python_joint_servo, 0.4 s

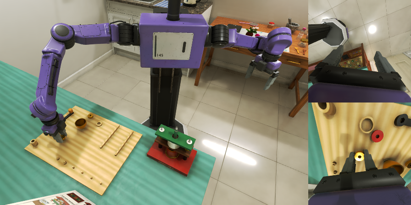R joints 118 68 29 79 -52 -69 -63, 482 -535 835, 0 0 -100, -99 13 0, 29. L joints 134 113 71 137 -15 -158 37, 291 409 1051, 0 0 -100, 87 50 0, 94. Torso joints 759. Base. Camera 978 -98 1553, -72 1 -69, 0 100 2
right.servo_j([2.066, 1.183, 0.498, 1.386, -0.906, -1.202, -1.103])
right.gripper.move(0.029)
left.servo_j([2.337, 1.973, 1.238, 2.391, -0.267, -2.766, 0.652])
left.gripper.move(0.094)
torso.move(0.759)
base.move(0.000, 0.000, 0.000)

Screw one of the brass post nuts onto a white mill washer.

right.servo_j([2.107, 0.996, 0.581, 1.427, -0.809, -1.316, -1.155])
right.gripper.move(0.019)
left.servo_j([2.335, 1.972, 1.242, 2.391, -0.265, -2.767, 0.653])
